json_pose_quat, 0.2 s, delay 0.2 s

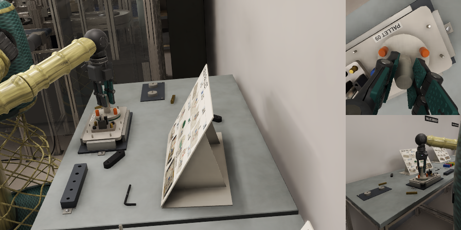R 411 -532 113, 0 0 -100, 92 38 0, 24. Base. Camera 150 -1936 672, 32 85 -42, 92 -39 -8
{"arm": {"position": [0.411, -0.532, 0.113], "rotation": [0.001, 0.556, 0.831, 0.000], "gripper": 0.024}, "base": [0.000, 0.000, 0.000]}

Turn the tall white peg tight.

{"arm": {"position": [0.412, -0.530, 0.113], "rotation": [0.001, 0.846, 0.533, 0.005], "gripper": 0.000}}
